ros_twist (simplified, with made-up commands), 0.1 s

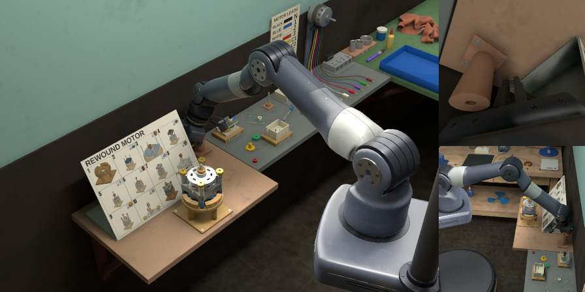R 663 -262 25, 31 19 -93, -53 85 0, 12. Base. Camera 54 1064 1189, 27 -74 -62, -94 -34 -1

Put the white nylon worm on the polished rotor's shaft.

twist: {linear: {x: -0.035, y: -0.023, z: 0.061}, angular: {x: 0.00, y: 0.00, z: 0.00}}
gripper: {position: 0.007}
cmd_vel: {linear: {x: 0.000, y: 0.000}, angular: {z: 0.00}}
